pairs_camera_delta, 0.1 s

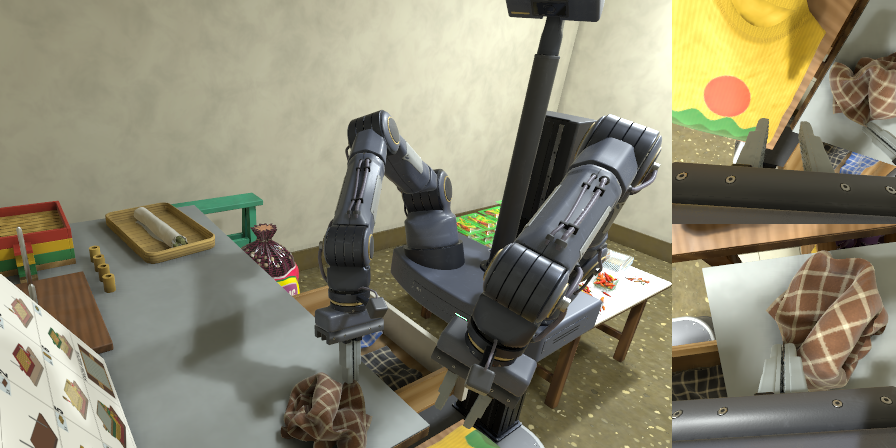R 24 257 810, 2 99 15, -84 10 -53, 2. L 163 248 636, -20 83 53, -81 -44 39, 32. Base. Camera 1390, 7 -92 -39

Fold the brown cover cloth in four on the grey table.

R: position x=-1 y=-2 z=+0 rotation rx=-0.5 ry=+0.1 rz=+0.1 grip=+1 | L: position x=+0 y=+0 z=+0 rotation rx=-0.1 ry=+0.0 rz=-0.1 | base forward=+0 left=+0 turn_left=+0.0
